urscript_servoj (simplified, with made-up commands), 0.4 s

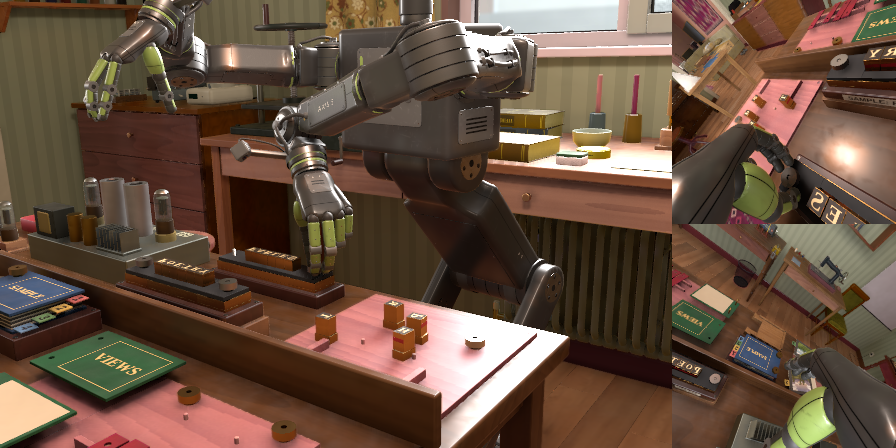R joints 93 28 -65 92 -119 97 -124, 562 -105 289, 0 0 -100, 100 0 0, 96, tips 15 -12 123, 21 106 124, 4 106 125, -13 107 122, -28 104 102. L joints 96 21 -112 113 74 -105 160, 411 134 53, 0 0 -100, -37 -93 0, 26, tips 15 -27 124, 24 -67 125, 7 -67 125, -10 -40 66, -22 -39 60. Torso joints 375. Base. Camera 1055 902 375, -65 -72 -25, -74 67 -3
right: servoj([1.6299, 0.4829, -1.1408, 1.6007, -2.0842, 1.7003, -2.1718])
right: rq_move(0)
right: set_thumb([0.015, -0.012, 0.123])
right: set_index([0.021, 0.106, 0.124])
right: set_middle([0.004, 0.106, 0.125])
right: set_ring([-0.013, 0.107, 0.122])
right: set_little([-0.028, 0.104, 0.102])
left: servoj([1.6692, 0.3707, -1.9557, 1.9721, 1.2980, -1.8260, 2.7939])
left: rq_move(186)
left: set_thumb([0.015, -0.027, 0.124])
left: set_index([0.024, -0.067, 0.125])
left: set_middle([0.007, -0.067, 0.125])
left: set_ring([-0.010, -0.040, 0.066])
left: set_little([-0.022, -0.039, 0.060])
set_torso([0.375])
set_base([0.000, 0.000, 0.0000])

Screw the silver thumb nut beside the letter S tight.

right: servoj([1.6299, 0.4824, -1.1410, 1.6001, -2.0847, 1.6995, -2.1715])
left: servoj([1.6770, 0.3820, -1.9684, 2.0001, 1.2568, -1.8039, 2.7402])
left: rq_move(211)
left: set_thumb([0.015, -0.032, 0.124])
left: set_index([0.024, -0.063, 0.125])
left: set_middle([0.007, -0.064, 0.125])
left: set_little([-0.022, -0.039, 0.059])
